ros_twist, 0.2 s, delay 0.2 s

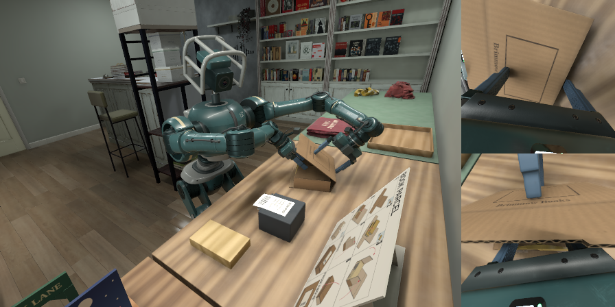R 344 206 71, 54 44 -72, 64 -77 1, 80. L 427 253 86, -58 -34 -74, 64 37 -68, 110. Base. Camera 841 -585 546, -71 56 -42, 65 76 -8

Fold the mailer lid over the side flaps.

right_twist: {linear: {x: -0.086, y: -0.043, z: 0.039}, angular: {x: -0.37, y: 0.47, z: -0.11}}
right_gripper: {position: 0.080}
left_twist: {linear: {x: -0.012, y: -0.008, z: -0.012}, angular: {x: 0.17, y: -0.30, z: 0.00}}
left_gripper: {position: 0.110}
cmd_vel: {linear: {x: 0.000, y: 0.000}, angular: {z: 0.00}}
